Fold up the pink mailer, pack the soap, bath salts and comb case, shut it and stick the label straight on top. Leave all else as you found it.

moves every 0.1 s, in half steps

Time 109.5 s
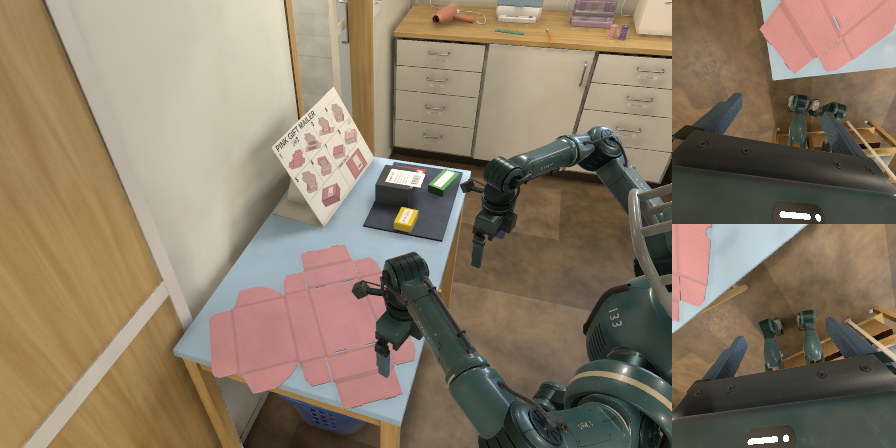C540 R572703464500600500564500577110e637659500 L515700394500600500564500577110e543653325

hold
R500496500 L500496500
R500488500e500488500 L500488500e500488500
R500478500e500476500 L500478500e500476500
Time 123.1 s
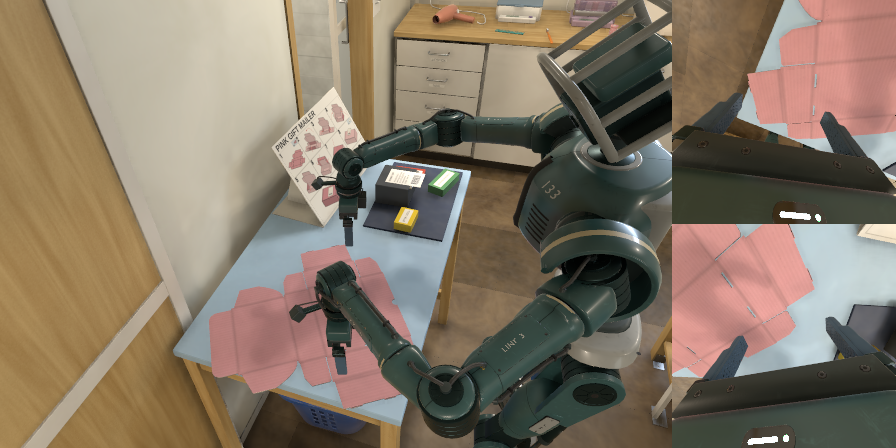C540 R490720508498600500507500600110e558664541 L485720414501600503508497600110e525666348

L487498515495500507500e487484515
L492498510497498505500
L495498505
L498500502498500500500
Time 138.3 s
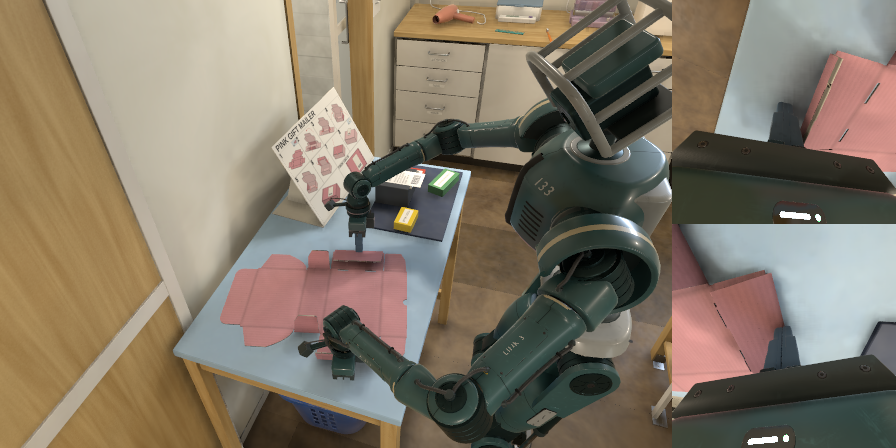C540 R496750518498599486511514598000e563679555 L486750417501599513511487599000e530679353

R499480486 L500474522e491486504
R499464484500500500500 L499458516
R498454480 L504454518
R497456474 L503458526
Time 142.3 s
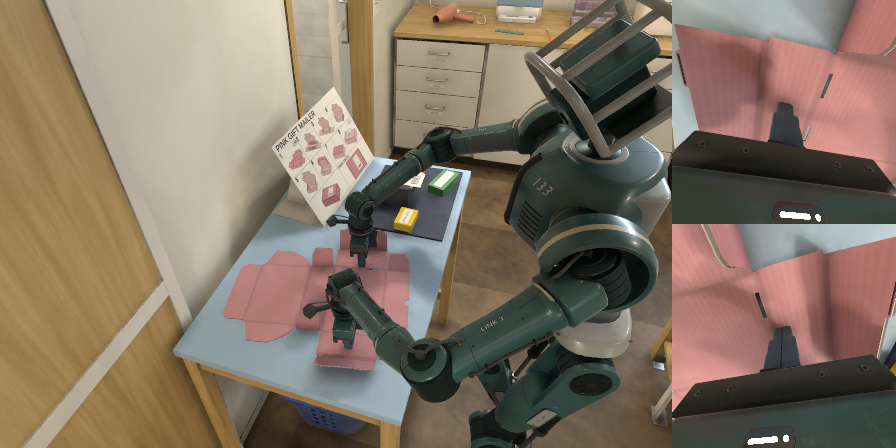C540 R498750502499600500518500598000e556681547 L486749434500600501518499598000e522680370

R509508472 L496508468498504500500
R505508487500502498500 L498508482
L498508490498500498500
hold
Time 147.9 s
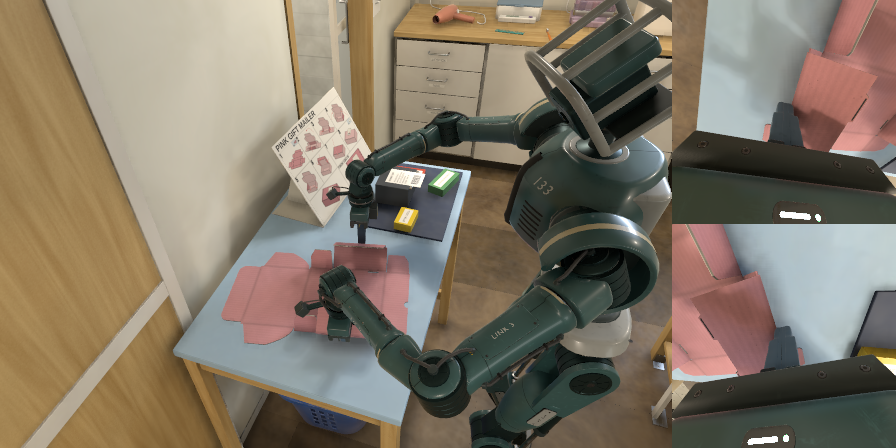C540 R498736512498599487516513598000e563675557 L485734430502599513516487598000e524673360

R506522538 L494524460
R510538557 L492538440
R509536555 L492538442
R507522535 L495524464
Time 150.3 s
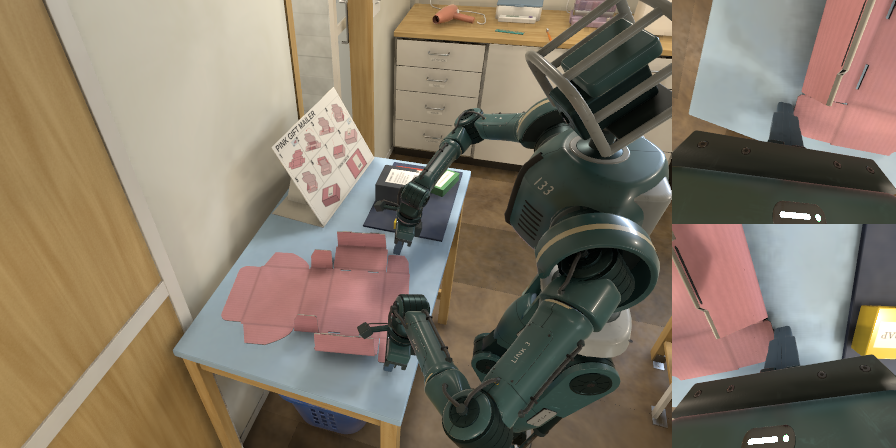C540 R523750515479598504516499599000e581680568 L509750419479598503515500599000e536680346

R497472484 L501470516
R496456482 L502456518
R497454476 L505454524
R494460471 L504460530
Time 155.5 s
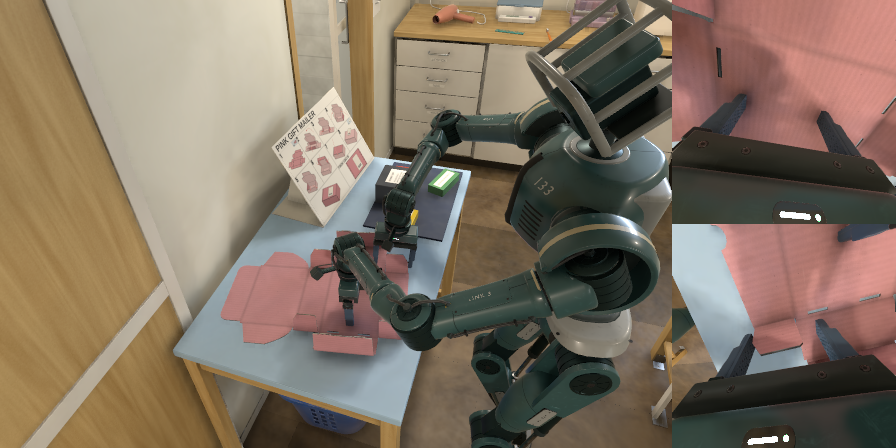C540 R518743496493600501402493516085e562674557 L490749465500600501515499599100e520682397

R464460505
R453460510
R445466511 L504526497498502498500
R439476510e479480486
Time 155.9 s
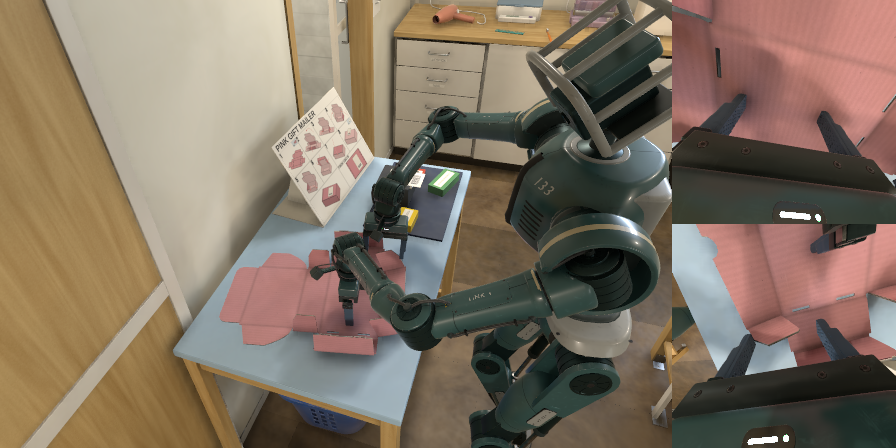C540 R511734497494600501401494516086e559670556 L489749465499600501515499599100e520682397

R435486511e476482480
R435498513
R435508513
R443518512
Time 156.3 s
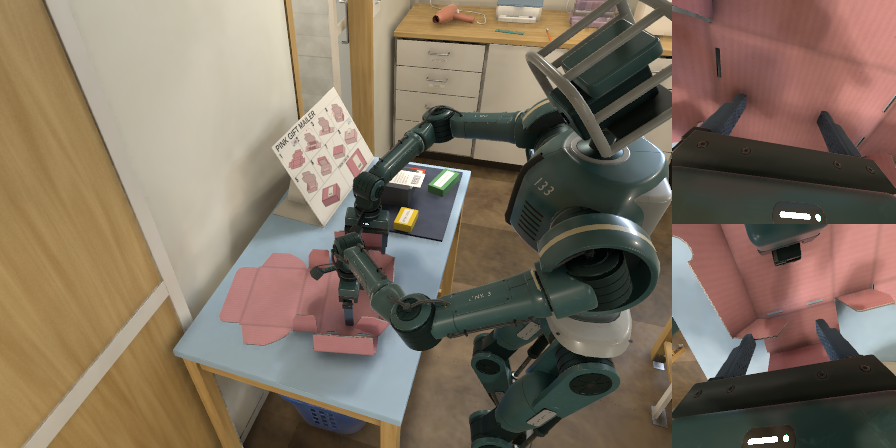C540 R498732499494600501401494516085e554667551 L489749465499600501515499599100e520682397

R453516508500500502525
R465484507
R465454507500500498500
R441462510499500494500
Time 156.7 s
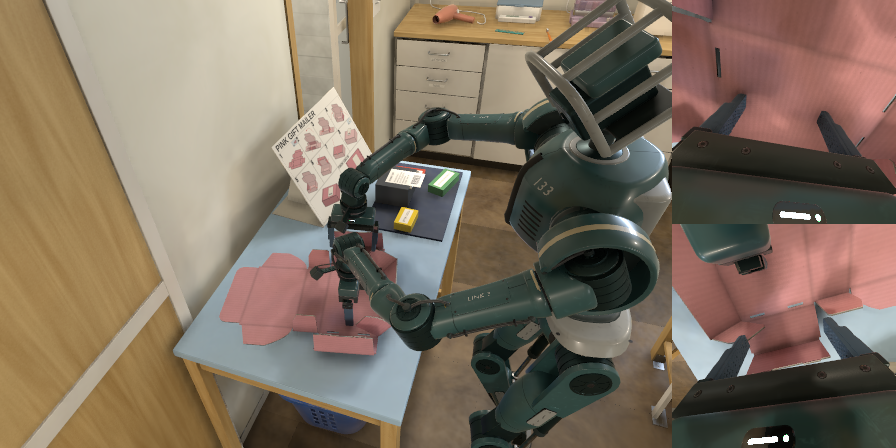C540 R490728501495600501401495516108e551666547 L489749465499600501515499599100e520682397

R417492511498500490500
R413512512498500492500
R425524511
R456546507
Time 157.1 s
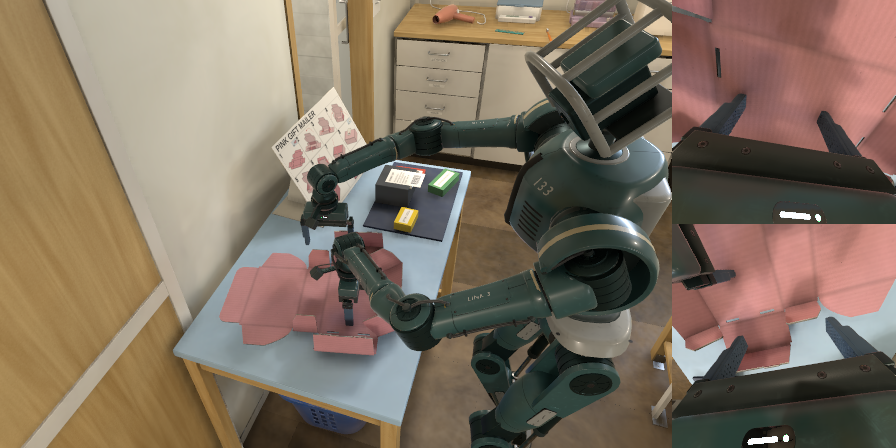C540 R473728503500600500401500516110e542665531 L489749465499600501515499599100e520682397

R486566503
R498576502
R502570500
R508540498
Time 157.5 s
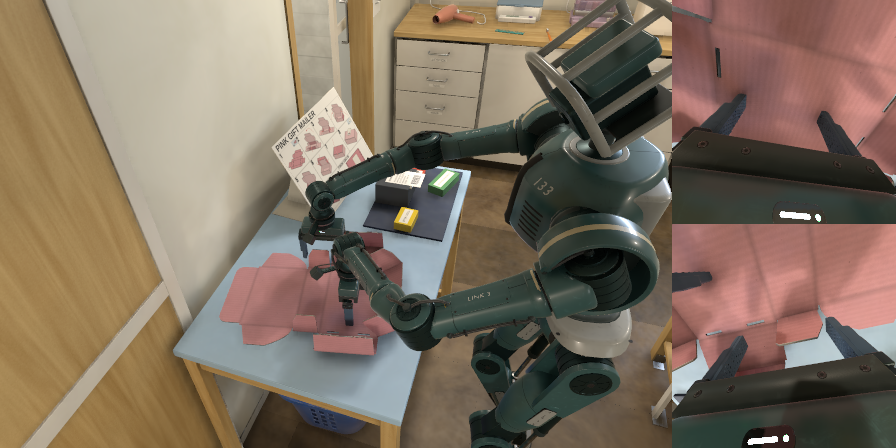C540 R472743504500600500401500516110e542672525 L489749465499600501515499599100e520682397

R512504498e504494522
R518478500
R528464496
R534460495498500492500
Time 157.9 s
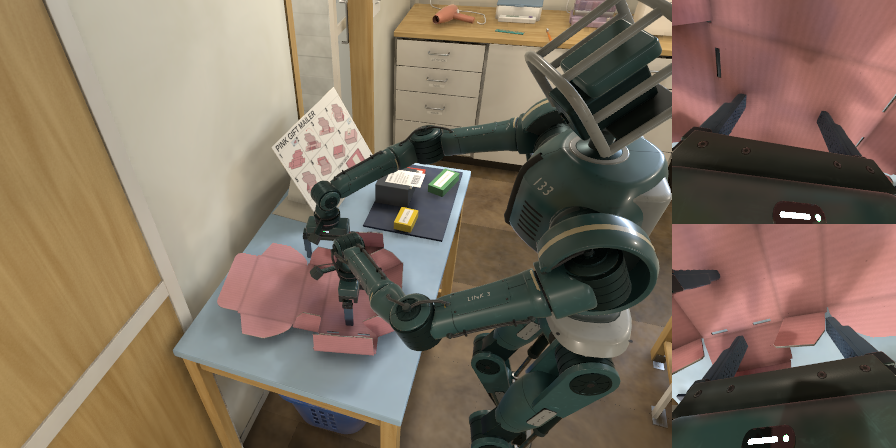C540 R476739503499600500401499516110e544670532 L490749465500600501515499599100e520682397

R538460494499500486500
R544464493498500482500
R549468492496500478500
R554480493495500476500
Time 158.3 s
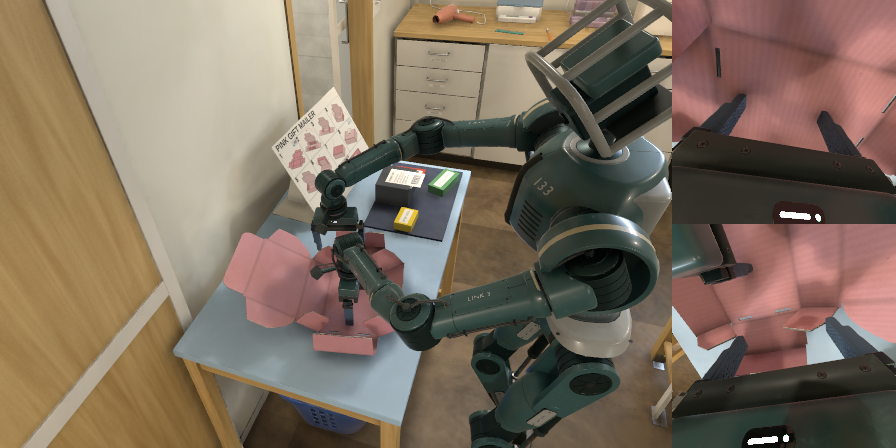C540 R485731502508600499402509516110e545666537 L490749465500600501516499599100e520682397

R556488493498500478500
R557500490
R556510493
R554520493499500494500
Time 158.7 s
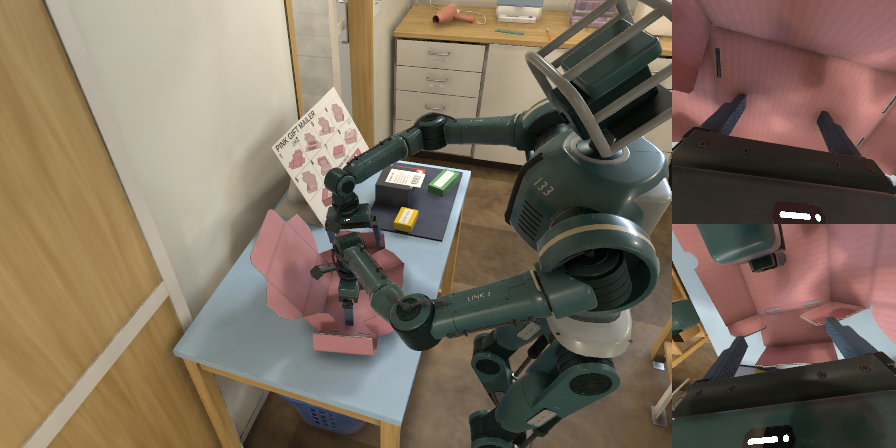C540 R496729500516599498403516516110e548667543 L490749465500600501516499599100e520682397

R547524492
R530524496500500500500e514504520
R511520502501500504500
R495512503500500500500
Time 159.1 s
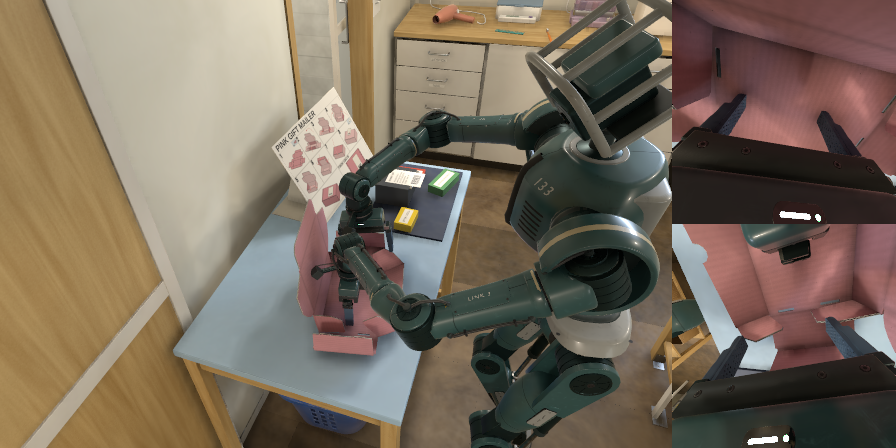C540 R503732499514599498402514516110e552668547 L490749465499600501516499599100e520682397

R488508502499500494488
R484508503498500490500
R484510503500500490480
R484510503
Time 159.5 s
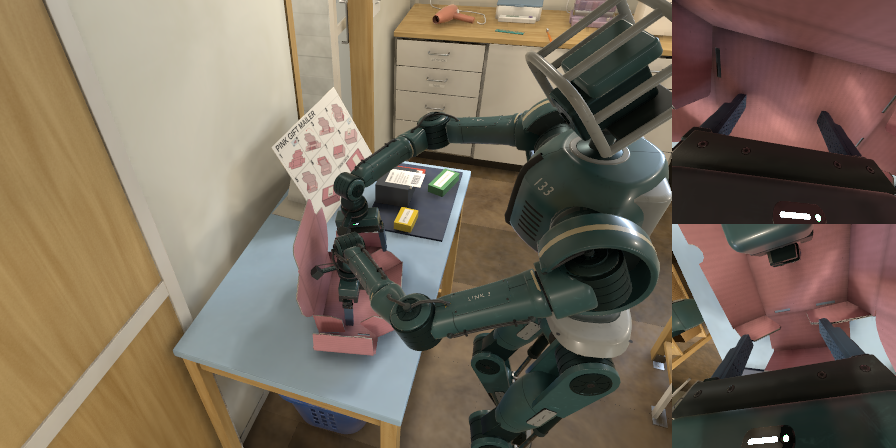C540 R500732499517599497403517516089e550668545 L490749465499600501516499599100e520682397

R484512503500500498484
R482512504500500502500
R484514503501500506484
R485516505502500510500
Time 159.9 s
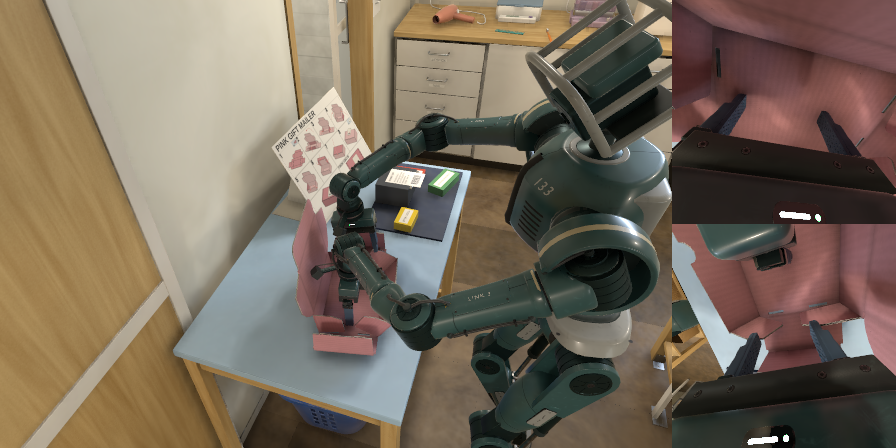C540 R497733499515599498402515516064e549668543 L490749465499600501516499599100e520682397

R487516505502500512484
R487516505504500518500
R488514502502500520488
R492512502501500514500
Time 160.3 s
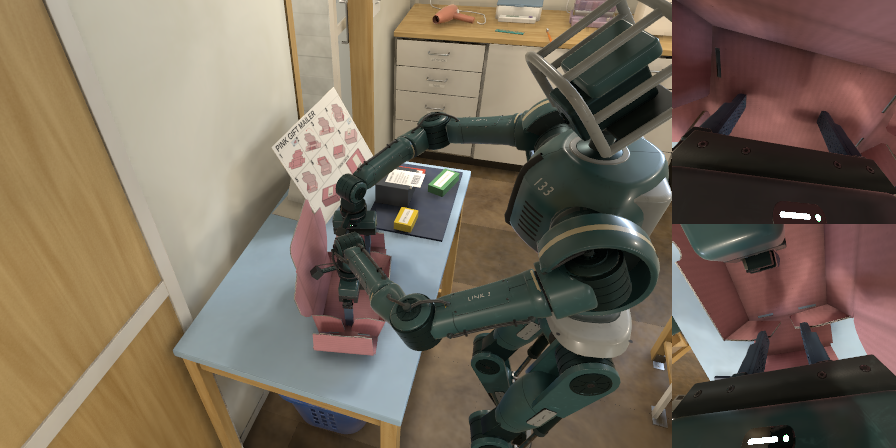C540 R495734500502600500401502516041e551669546 L490749465499600501516499599100e520682397

hold
hold
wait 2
R498516502
R496522503502500498485
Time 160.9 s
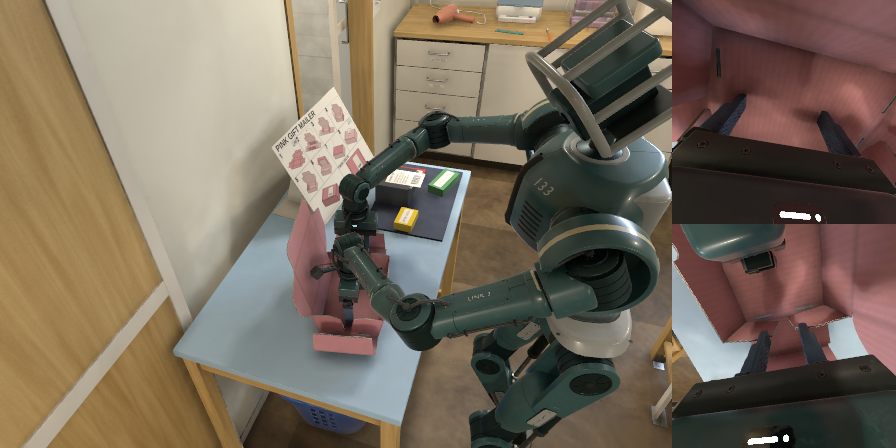C540 R494734500500600500401500516040e551669547 L490749465499600501516499599100e520682397

R496526503
R496528503500500500473
hold
hold
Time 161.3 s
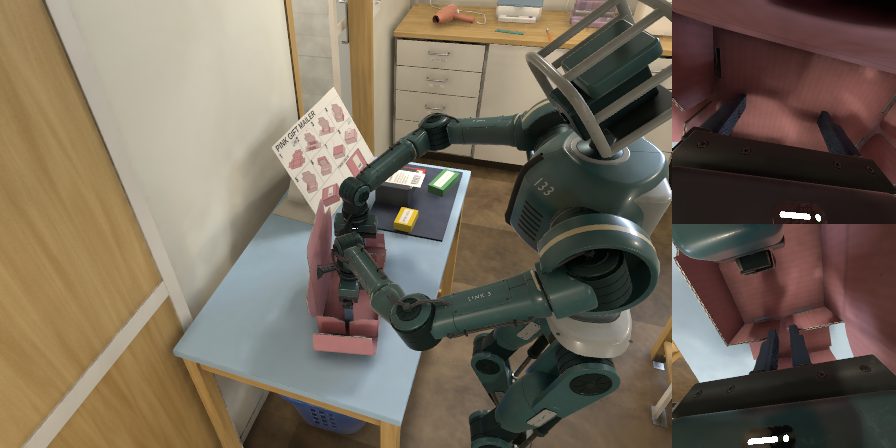C540 R494736500499600500401499516012e551670546 L490749465499600501516499599100e520682397

hold
L503520495
L501496496
L501462494
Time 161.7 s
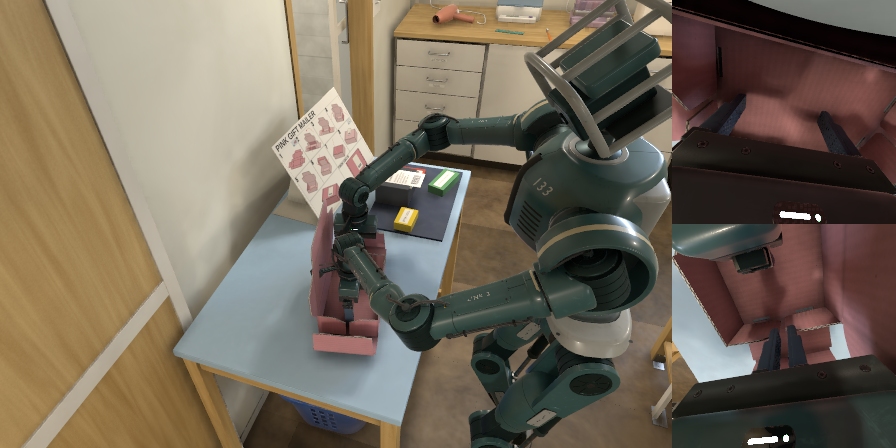C540 R494737500500600500401500516011e551670546 L490748465500600500516500599100e520682397

L496420493
L498398488
L497396476
L496408460502500500500e486456452
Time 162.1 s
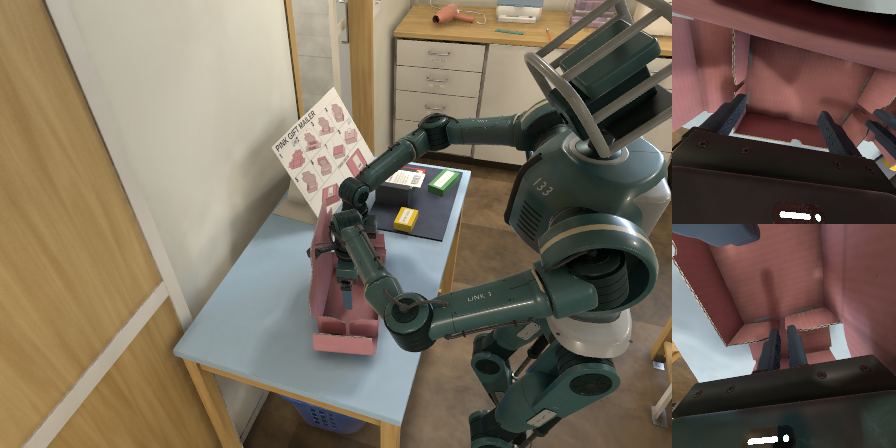C540 R494737500500600500401500516012e551670546 L490727460500600500516500599100e517674391

L494438432513500502500e500474408
L491468406526500505500e522498367
L491488396532500506500e543506350
L489494396536500505500
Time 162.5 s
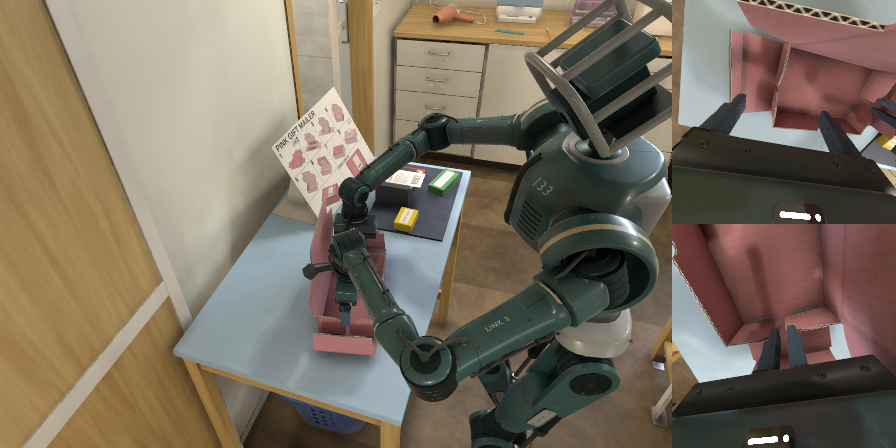C540 R494737500500600500401500516012e551670546 L488719440496598520516481597100e521672366

L486506413545500499500
L482520424556502495500
L480530433562502491500
L478536443562502491500
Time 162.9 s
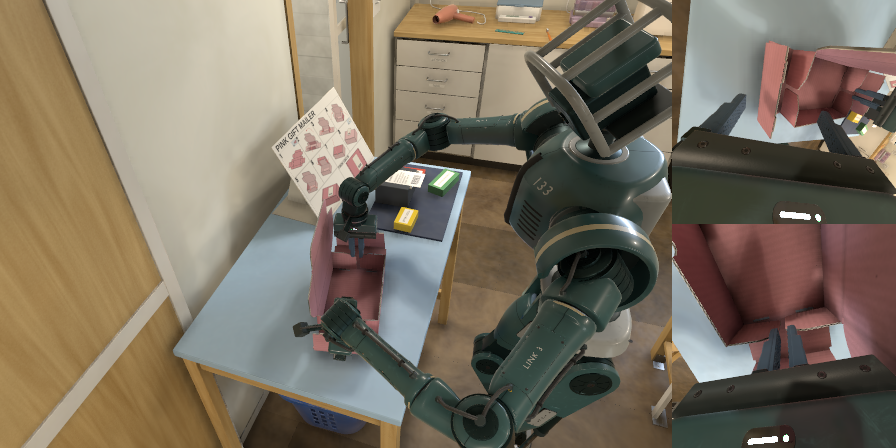C540 R494737500500600500401500516012e551670546 L485723424500581558515443580100e537675342

L488554492540502496500
L503574544
L513572573
L512552569
